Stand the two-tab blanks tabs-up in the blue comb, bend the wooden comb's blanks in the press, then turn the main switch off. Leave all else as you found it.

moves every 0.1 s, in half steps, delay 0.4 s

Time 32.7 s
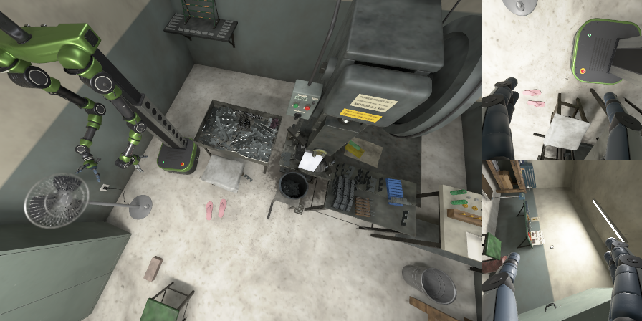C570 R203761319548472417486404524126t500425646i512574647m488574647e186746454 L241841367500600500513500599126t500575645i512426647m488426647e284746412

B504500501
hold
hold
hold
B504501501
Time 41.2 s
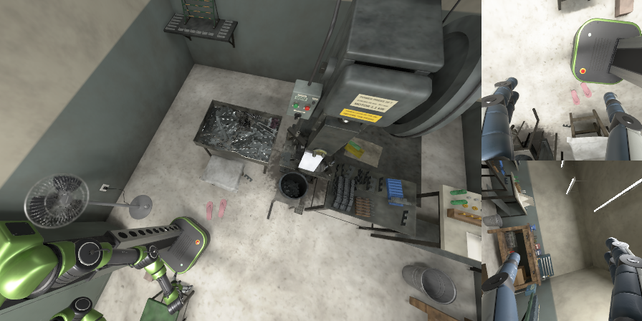C570 R391761082596472504472404498126t500425646i512574647m488574647e264746129 L367841138500600500418500558126t500575645i512426647m488426647e347746196

B562497527
B563497528
B563497528
B562496527
B562497527
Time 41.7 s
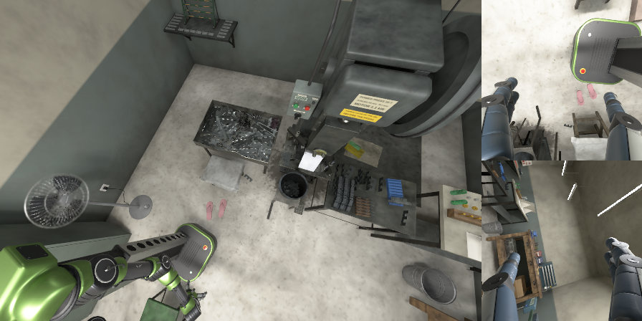C570 R423761073595472513473404496126t500425646i512574647m488574647e292746109 L394841127500600500413500550126t500575645i512426647m488426647e368746183

B561497527
B559497526
B557497525
B555497524
B551497522
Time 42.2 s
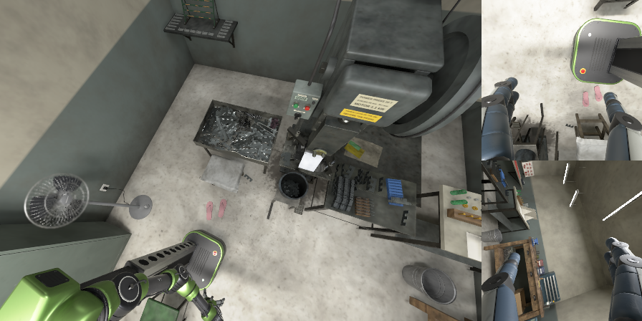C570 R461761067593472523473404493126t500425646i512574647m488574647e326746089 L426841118500600500409500541126t500575645i512426647m488426647e394746171

B547497521
B543497519
B538497517
B533498514
B528499512
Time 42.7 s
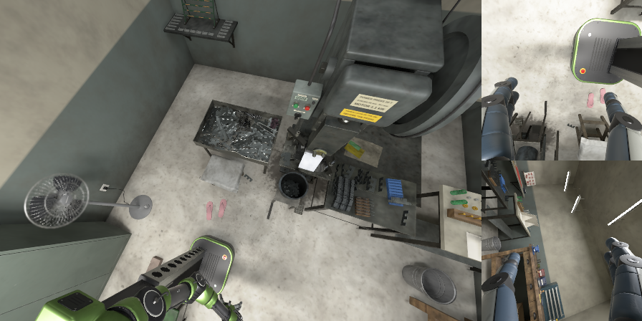C570 R494761065591472531474404491126t500425646i512574647m488574647e358746075 L455841112500600500405500532126t500575645i512426647m488426647e419746163

B522499510
B517498508
B511499505
B505500502
B503500501
